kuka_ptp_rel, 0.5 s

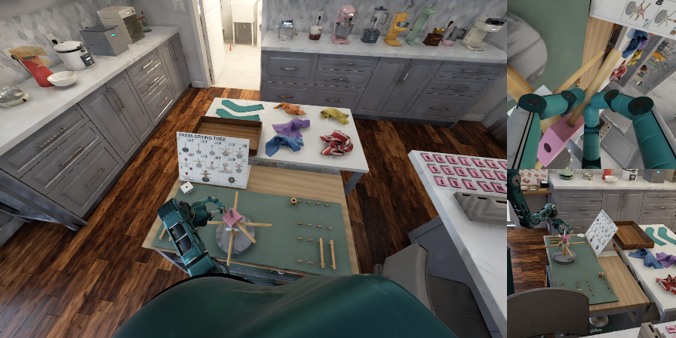R joints -2 17 87 -20 -101 77, 497 -152 214, 13 -86 -50, 10 -49 87, 6, tips 0 -18 152, 7 4 148, -7 4 148. Torso joints 775. Base. Head -35 50. Camera 93 -44 935, 52 -37 -77, -57 -82 0

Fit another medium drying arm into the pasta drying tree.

PTP_REL {A1 0.00, A2 -0.01, A3 -0.27, A4 -0.10, A5 -0.38, A6 -0.20}
GRIP(0.0)
SET_thumb({thumb_x 0.0, thumb_y -5.1, thumb_z 2.2})
SET_index({index_x 6.5, index_y 4.0, index_z 3.8})
SET_middle({middle_x -5.5, middle_y 3.2, middle_z 3.5})
